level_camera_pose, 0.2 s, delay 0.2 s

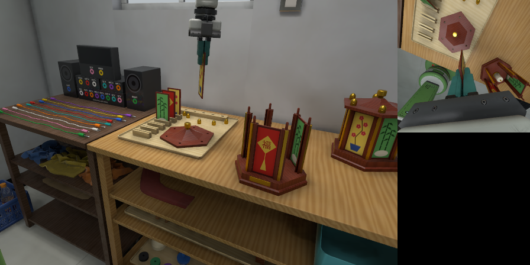R 15 98 838, -3 100 -1, 99 3 16, 7. Base. Camera 415, 1 39 92, 100 -3 0
R504525460497600499599503516007 B500500500

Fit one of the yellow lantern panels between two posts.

R520519445496600498599504485000
